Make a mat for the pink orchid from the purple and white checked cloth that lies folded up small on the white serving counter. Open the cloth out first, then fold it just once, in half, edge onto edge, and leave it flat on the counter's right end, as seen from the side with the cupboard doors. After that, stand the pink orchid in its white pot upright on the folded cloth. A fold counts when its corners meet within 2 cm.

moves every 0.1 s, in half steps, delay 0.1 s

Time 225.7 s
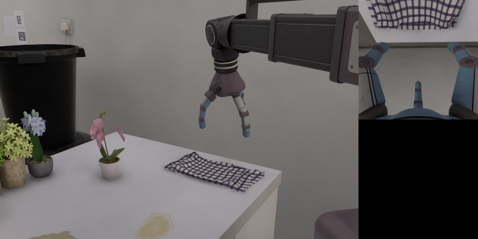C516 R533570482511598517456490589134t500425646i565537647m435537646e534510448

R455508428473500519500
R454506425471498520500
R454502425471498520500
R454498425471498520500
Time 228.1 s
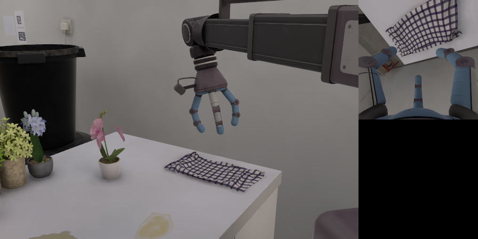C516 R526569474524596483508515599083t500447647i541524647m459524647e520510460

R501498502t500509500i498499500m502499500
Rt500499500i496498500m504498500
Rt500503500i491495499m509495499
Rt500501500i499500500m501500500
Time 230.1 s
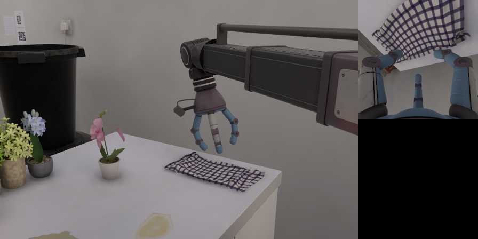C516 R526585474524596484508514599074t500455646i539522646m462522646e520526460

hold
hold
hold
hold
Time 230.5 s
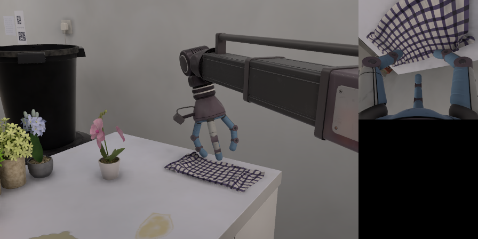C516 R526587474524596484508515599074t500455646i539522646m462522646e520529460

hold
R500502500
R500508500e500510500
R500518500e500518500
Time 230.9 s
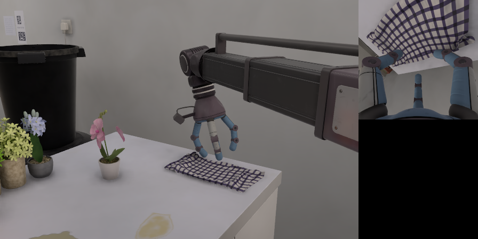C516 R526588474524596484508515599074t500455646i539522646m462522646e520529460

R500520500e500522500
R500514500e500514500
hold
hold
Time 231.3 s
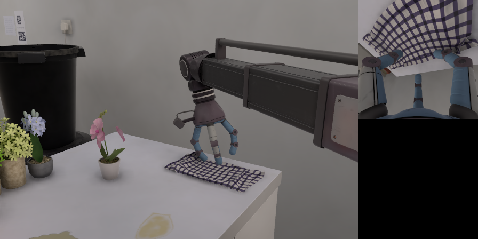C516 R526591474524596484508515599074t500455646i539522646m462522646e520532460

hold
R497500503499500498500
R494498506499500496500
R485498513
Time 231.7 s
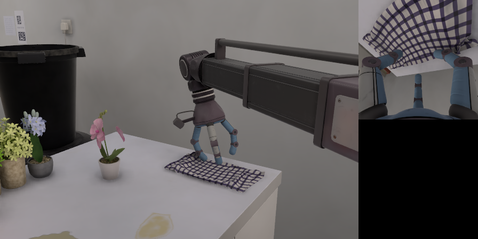C516 R525590474525595484508515599074t500455646i539522646m462522646e519532461

R479498520
R476500523
R476500523
R475500521
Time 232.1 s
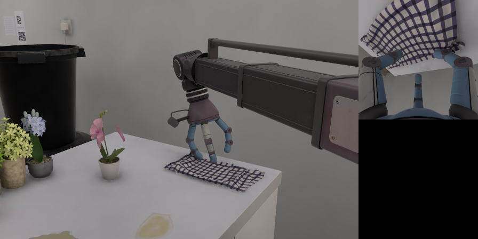C516 R521590478526595483508515599074t500455646i539522646m462522646e515532465

R473500521
R473500521
R474500523
R476500523
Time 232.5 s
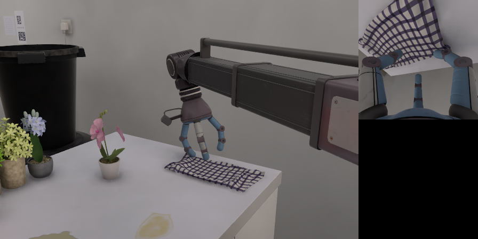C516 R517590481526595483508515599074t500455646i539522646m462522646e511532469

R477500520
R483500514
hold
hold
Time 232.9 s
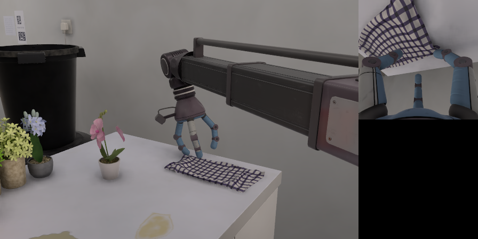C516 R513590484526595483508515599074t500455646i539522646m462522646e508532472

hold
R500498500
R500490500e501490502
R500474500e501474502
